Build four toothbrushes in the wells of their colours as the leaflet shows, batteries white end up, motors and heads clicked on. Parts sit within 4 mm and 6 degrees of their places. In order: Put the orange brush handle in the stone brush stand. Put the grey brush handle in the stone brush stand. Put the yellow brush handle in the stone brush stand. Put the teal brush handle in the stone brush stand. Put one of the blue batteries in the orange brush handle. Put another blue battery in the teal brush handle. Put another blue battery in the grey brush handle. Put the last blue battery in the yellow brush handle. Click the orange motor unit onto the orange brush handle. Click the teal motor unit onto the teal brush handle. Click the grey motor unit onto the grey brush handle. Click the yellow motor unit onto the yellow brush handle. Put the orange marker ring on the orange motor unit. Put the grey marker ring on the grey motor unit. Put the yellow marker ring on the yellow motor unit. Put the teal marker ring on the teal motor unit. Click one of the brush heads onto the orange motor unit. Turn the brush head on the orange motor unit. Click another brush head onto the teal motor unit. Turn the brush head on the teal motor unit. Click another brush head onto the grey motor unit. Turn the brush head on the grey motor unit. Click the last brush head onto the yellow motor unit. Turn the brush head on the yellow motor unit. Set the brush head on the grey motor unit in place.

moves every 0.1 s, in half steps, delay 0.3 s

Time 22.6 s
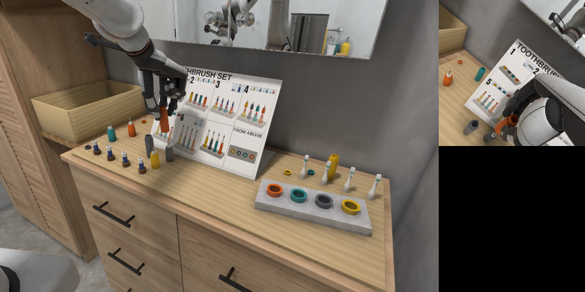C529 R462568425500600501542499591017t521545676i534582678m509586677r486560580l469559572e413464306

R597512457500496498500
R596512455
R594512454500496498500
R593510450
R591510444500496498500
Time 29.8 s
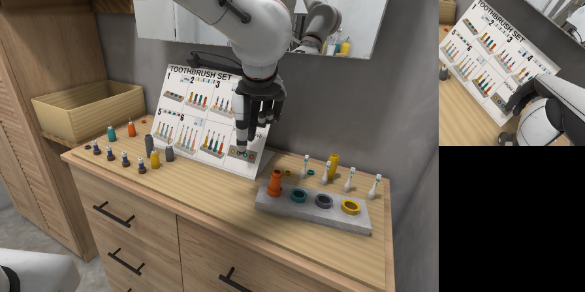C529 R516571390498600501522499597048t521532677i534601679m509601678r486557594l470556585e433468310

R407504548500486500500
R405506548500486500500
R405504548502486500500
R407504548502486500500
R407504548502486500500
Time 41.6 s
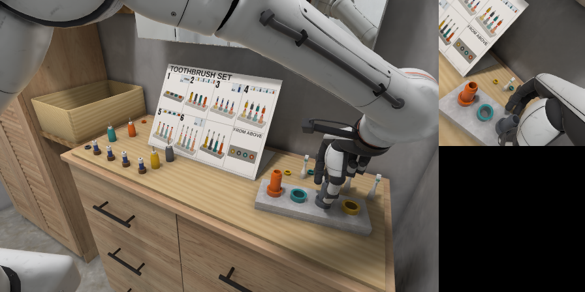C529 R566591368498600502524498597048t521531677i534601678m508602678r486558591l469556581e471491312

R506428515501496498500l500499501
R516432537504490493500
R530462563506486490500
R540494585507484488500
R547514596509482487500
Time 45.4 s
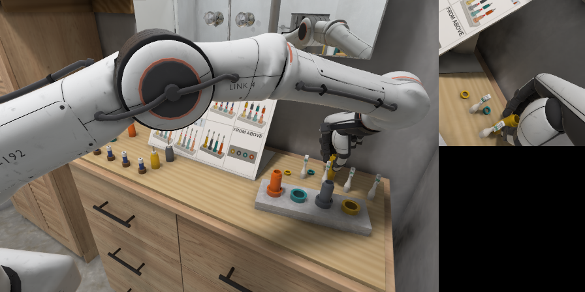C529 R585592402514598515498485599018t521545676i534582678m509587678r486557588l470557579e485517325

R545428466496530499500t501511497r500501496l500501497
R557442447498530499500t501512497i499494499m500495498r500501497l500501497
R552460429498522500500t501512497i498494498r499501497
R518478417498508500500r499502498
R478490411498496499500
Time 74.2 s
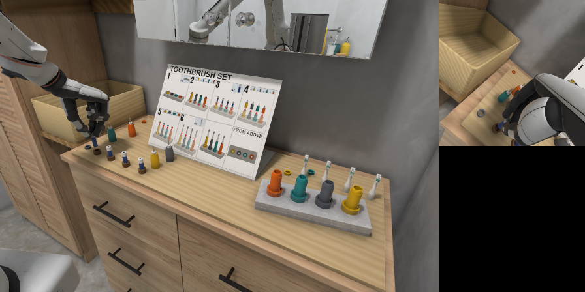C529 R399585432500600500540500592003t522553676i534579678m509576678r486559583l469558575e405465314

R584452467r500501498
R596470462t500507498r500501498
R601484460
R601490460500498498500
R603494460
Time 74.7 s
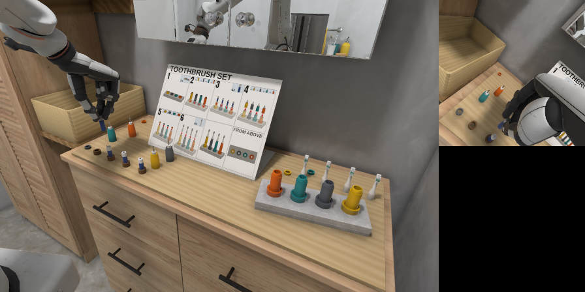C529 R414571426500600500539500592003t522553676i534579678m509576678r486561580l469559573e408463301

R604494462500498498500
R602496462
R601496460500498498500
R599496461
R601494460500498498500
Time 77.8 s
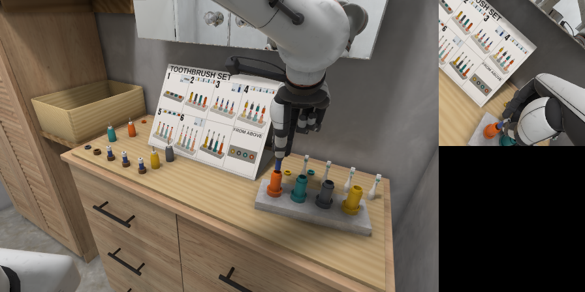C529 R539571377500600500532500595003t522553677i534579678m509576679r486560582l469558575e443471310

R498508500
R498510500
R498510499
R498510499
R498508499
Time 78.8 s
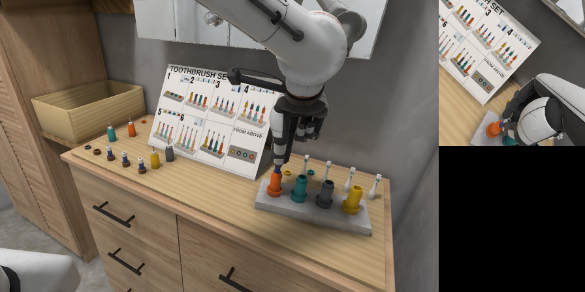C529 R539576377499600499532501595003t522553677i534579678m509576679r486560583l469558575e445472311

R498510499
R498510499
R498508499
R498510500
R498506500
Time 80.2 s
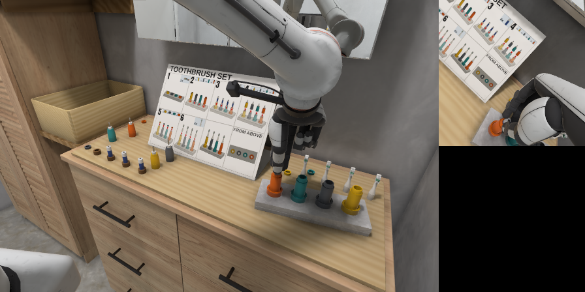C529 R539581377499600499532501595003t522553677i534579678m509576679r486560583l469558575e447473311

R498498499
hold
Rt500504499i500498499
Rt500501500i500499500m500499500
Rt500499500i500501500m500501500
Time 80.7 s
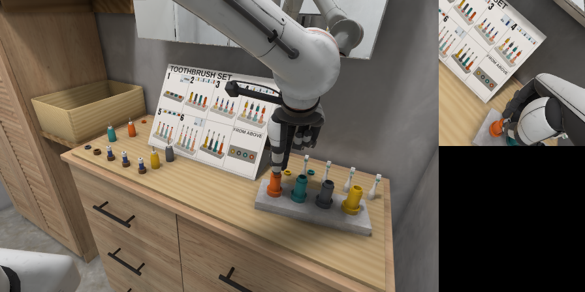C529 R538581377499600499532501595003t522553677i534579678m509576679r486560583l469558575e446473311

Rt500499500i500501500m500502500
Rt500498500i500502500m500503500
Rt500498500i500503500m500503500
Rt500495500i499506500m500507500r500499502l500499502
Rt500490500i500510500m500512500r500497504l500500504
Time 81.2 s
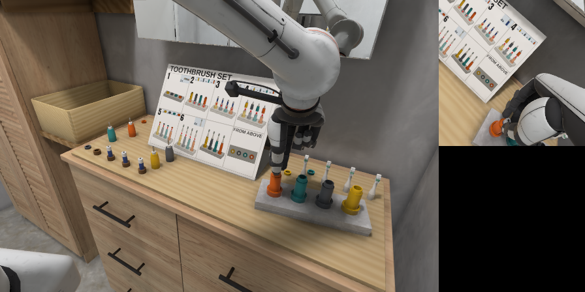C529 R538581377499600499532501595007t522551677i534581678m509578679r486560583l469558575e446473311

Rt500493500i500507500r500497505l500500505
Ri500504500m500506500r500497505l500500504
Rr500500503
Rm500500499r500500503l500500502
Rr500500503l500500502
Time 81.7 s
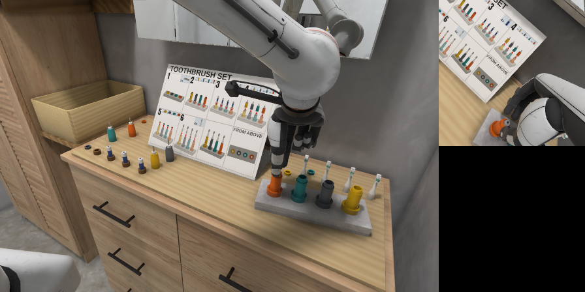C529 R538581377499600499532501595026t521543677i534590678m509590679r486557587l469558579e446473311

Rr500500503
R498496499l501499501
R498488499r500501502l501499501
R498478500
R490462502l501499501
R479452505500502500500
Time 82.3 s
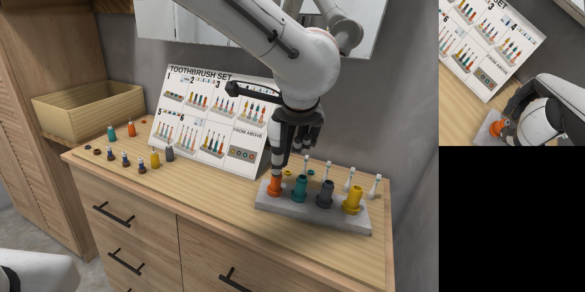C529 R538581377499600499532501595027t521542677i533590678m509590678r486556592l469557582e446473311

R451452516l500499501
R422462526500502500500l500499501
R405476532500504500500
R399490533500504500500
R399498533500504500500
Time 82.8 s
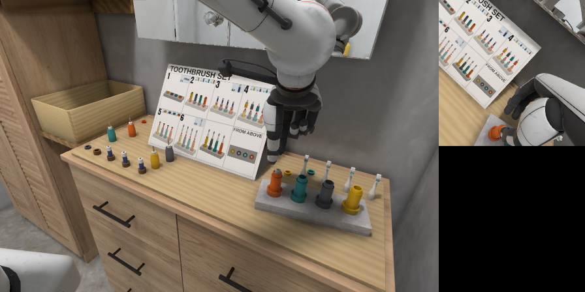C529 R533572379499600500533501594027t521542677i533590678m509590678r486557594l470556584e439470309

R397500534500506502500
R397502534500506502500
R399502533500506500500
R399502533500506500500
R400502535500508502500
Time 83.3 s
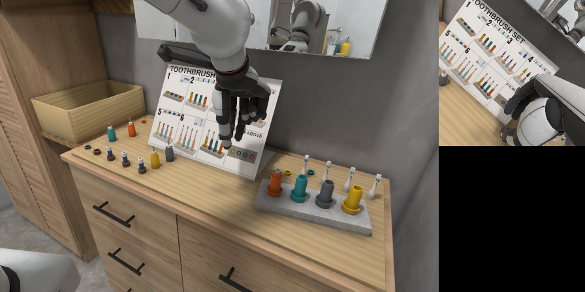C529 R507569389499600500538500593027t521542677i533590678m509590678r486557594l470555584e420464304

R400502535500508502500
R397502534500508502500
R399504533500508502500
R400504535500508502500
R402506535500506502500
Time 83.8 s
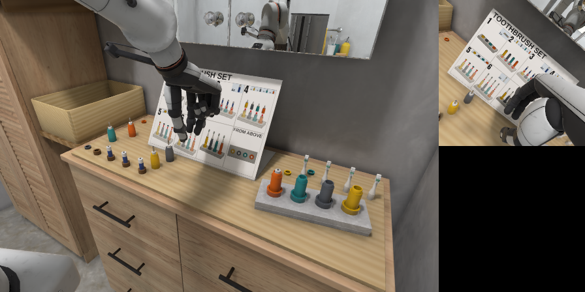C529 R480570398500600500544500590027t521542677i533590678m509590678r486557594l470555584e408463296

R400508535500506502500
R402510535500506502500
R400512535500506502500
R402516535500506502500
R402520537
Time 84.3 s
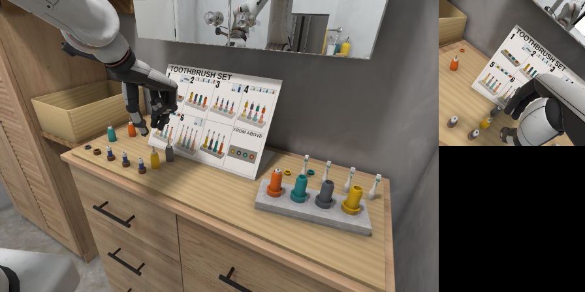C529 R453572408500600499550500587027t521542677i533590678m509590678r486557594l470555584e406463291

R406526536500502502500
R409536533500504502500
R426548527
R445556520
R471550509501502504500
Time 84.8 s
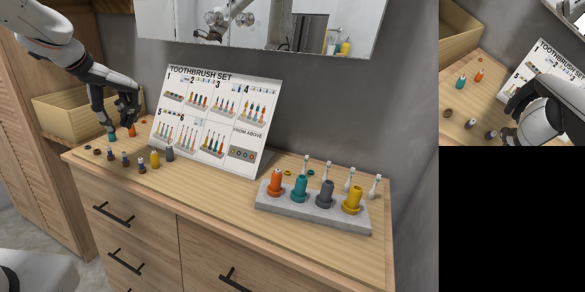C529 R423578419501600499554500584027t521542677i533590678m509590678r486557594l470555584e408463301

R488538503
R500518498
R503506497
R504498499502500500500
hold
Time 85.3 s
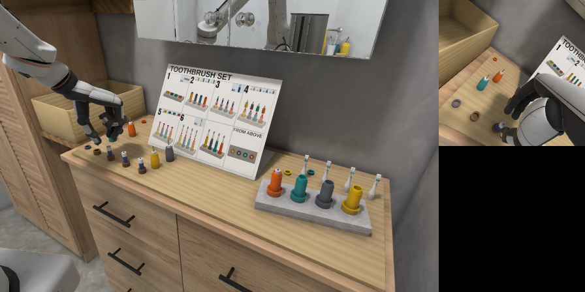C529 R413590423500600499555501583027t521542677i533590678m509590678r486557594l470555584e407464311

R500498498
R501500498t500505499i500496499m500498500
R504508499t500507499i500494499m500495500
R504518499502500500500i500495500
R504526499t500504500i500497500m500495500
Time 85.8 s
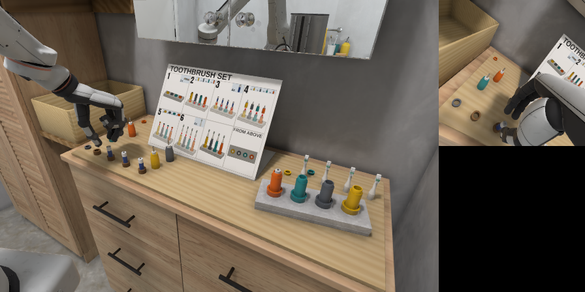C529 R413590423500600500555500583027t521542677i533590678m509590678r486557594l470555584e407464311

R501528498t500503500i500496500m500495500
R501520498i500495500m500495500
Rt500503500m500495500
Rt500503500i500496500m500495500
Rt500504500i500495500m500495500
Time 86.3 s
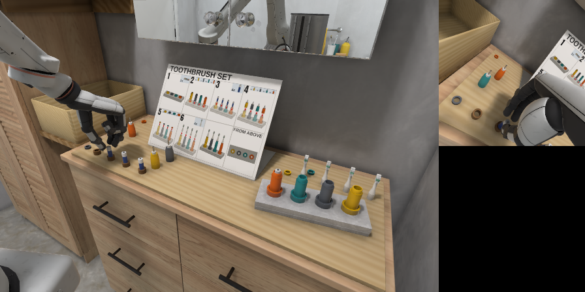C529 R413595423500600500555500583013t522550676i534584678m509584678r486557594l470555584e407465314

Rt499499500m500500499
Ri500495500m500501499
Rt500504499i500499500m500497499
Rt501509498i499499499m500495499r500501496l501501497
Rt501508498i499501499r500500496l501501496
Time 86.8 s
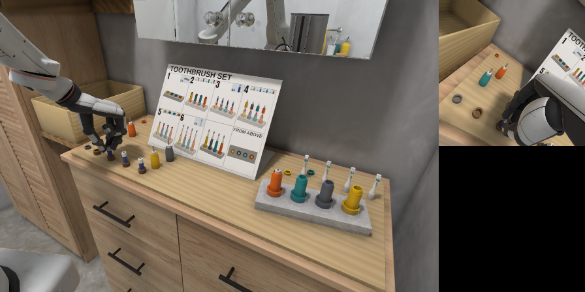C529 R413596423500600500555499583005t522551677i534577678m509579678r486557594l470555584e407465315

Ri499499499r500500496
Ri500498499r500500496l500501496
Ri500497499r500500496
R502498500r500500496l500501497
R504498499r500501496l500501497
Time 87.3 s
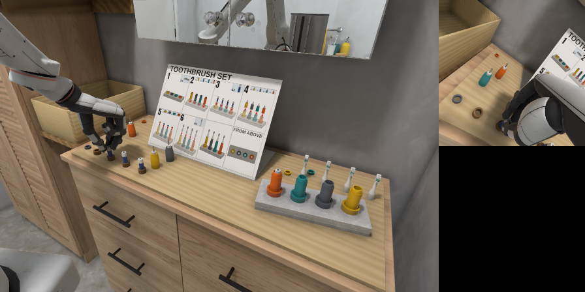C529 R413596423500600500555499583004t522553676i533578678m509578678r486557590l470556581e407465315

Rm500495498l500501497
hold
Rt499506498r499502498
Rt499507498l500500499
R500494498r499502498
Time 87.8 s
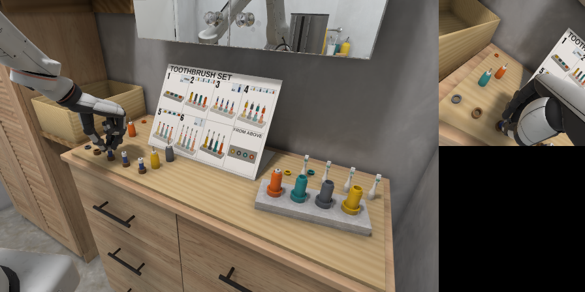C529 R414596423500600500555499583003t522553676i534577678m509578678r486558584l469558575e407465315

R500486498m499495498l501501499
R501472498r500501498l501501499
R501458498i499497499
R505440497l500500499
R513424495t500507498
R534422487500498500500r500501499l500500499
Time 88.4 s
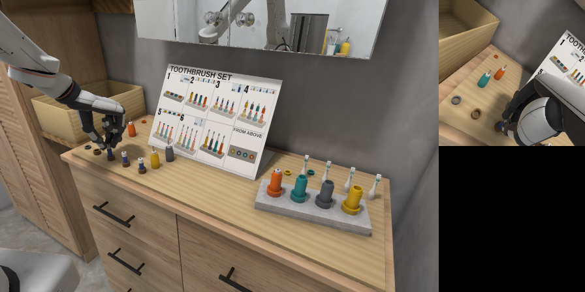C529 R414593423501600501555499583003t522553676i534577678m509578678r486560581l469559574e407465313

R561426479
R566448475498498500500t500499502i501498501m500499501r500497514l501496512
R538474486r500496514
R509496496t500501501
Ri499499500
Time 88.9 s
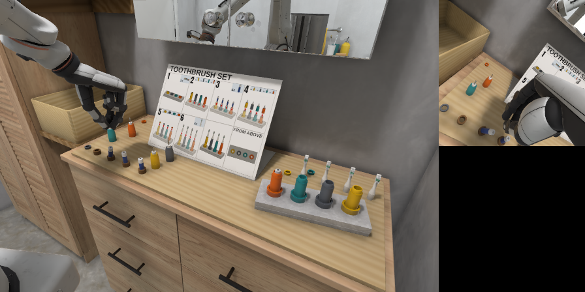C529 R421575421501600501554499584000t521559675i533575677m509574677r486561580l469559572e409463298

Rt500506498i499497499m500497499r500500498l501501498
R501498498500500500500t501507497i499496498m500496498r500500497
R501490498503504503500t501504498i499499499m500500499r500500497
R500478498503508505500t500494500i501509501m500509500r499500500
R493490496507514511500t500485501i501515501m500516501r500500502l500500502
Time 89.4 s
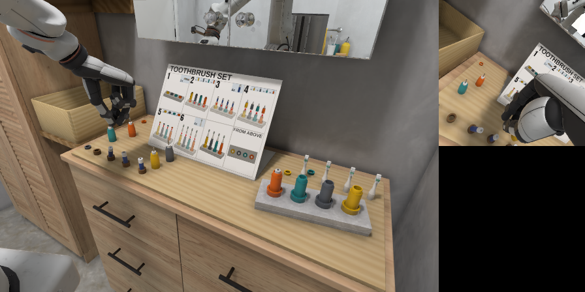C529 R425572419500600500554499584000t521558677i534573678m509573678r486557593l470555584e409463295

R486520493510518514500t500484501i501512500m500516501r500500503
R484540492511522518500i499511500
R486540493513524517500i499506500
R488538493513524517500
R487540491513524517500t500499500
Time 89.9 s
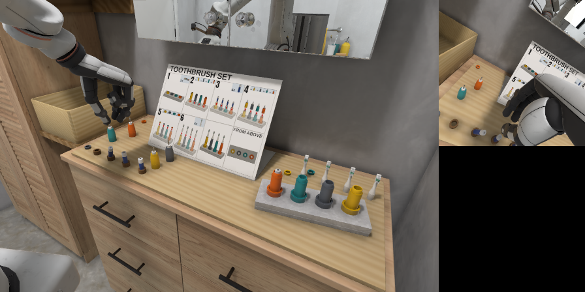C529 R424572418493600506562500579017t521547677i534585678m509587678r486557593l470556584e408463293

R492544492513524517500
R497546495513522517500
R499542496510518514500
R500532498507514511500
R500518498503508505500
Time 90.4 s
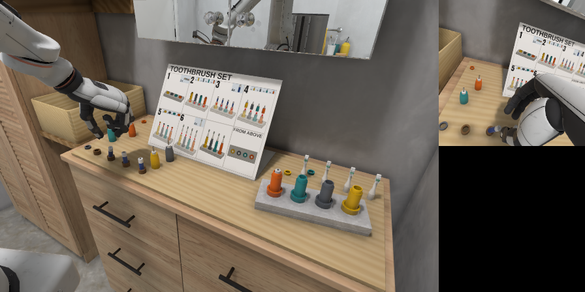C529 R419584418479595522579503562027t522542676i534591678m509591678r486557594l470556584e409463296

hold
R501500498
hold
Rt500501500i500498500m500499500
R499508502t500505500i500494500m500495500
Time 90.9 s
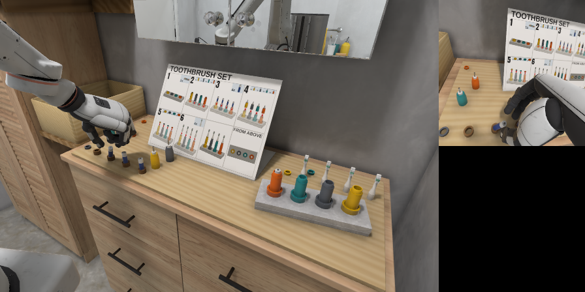C529 R419590418475593528583506555027t522542676i534591678m509591678r486557594l470556584e409463299

R496520507
R494526510t500504500i500494500m500495500
R494522508t500504500i500494500m500495500
R495514505t500504500i500494500m500495500
Ri500494500m500495500
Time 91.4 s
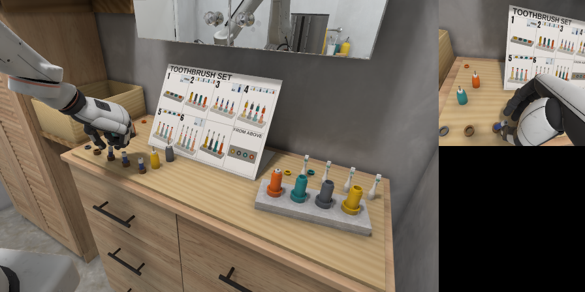C529 R418594419475593527583506555017t522547676i534585678m509586678r486557594l470556584e409463304

Rt499504500i500494500m500495500
Rt499504500i500494500m500495500
R501498498t500499500i500495499m500494499
Rt501503499i499498499m500498499r500500499
Rt501508498i499498499m500498498r500501496l500500497
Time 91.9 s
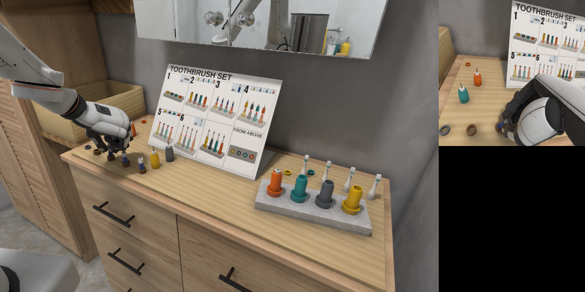C529 R417596420475593528583506555005t521551677i534576679m509579679r486557594l470556584e408464306

Rt501511497i499498499r500500496l501501496
Ri499496498m500496498r500500496
Rt500508498i499495498r500500496l501501496
Rt500507498r500500496
Rr500501496l500501497
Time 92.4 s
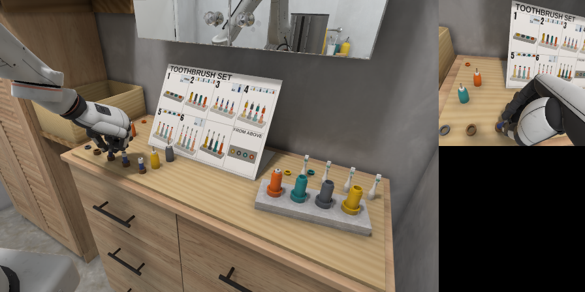C529 R417596420475593528583506555003t522553676i534576679m509579678r486557590l470556581e408464306

Ri499496499r500501496l500501497
hold
Rr500501496l500501497
R500492500
R500484498r499501497l500501497
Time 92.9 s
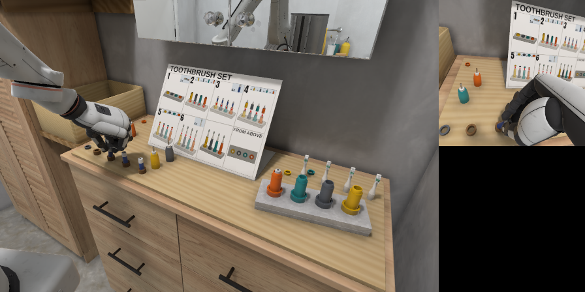C529 R417596420475593528583506555003t522553677i534575678m509578678r486558584l470558576e408464306

R501468498
R502456500r499502498
R508438498500498500500
R515426494498496499500
R536426487497492497500
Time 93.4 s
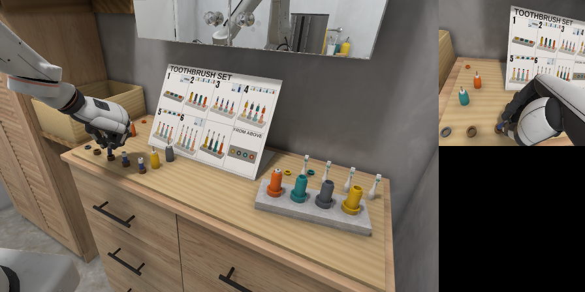C529 R417591419475593528583506555003t522553677i534575678m509578678r486559580l469559573e409463303

R563432478497490495500
R587448470494490493500
R599468467494488491500
R601486467496488491500
R598492469496488491500
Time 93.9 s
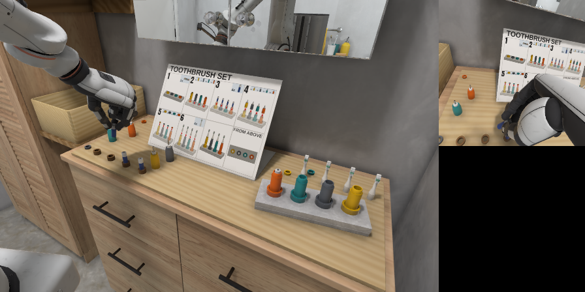C529 R430572415477594524580504560003t522553677i534575678m509578678r485560579l469559572e407464286

R595494468496488491500
R593494469496488491500
R597494466493488489500
R601494467493488489500
R603496466493486489500
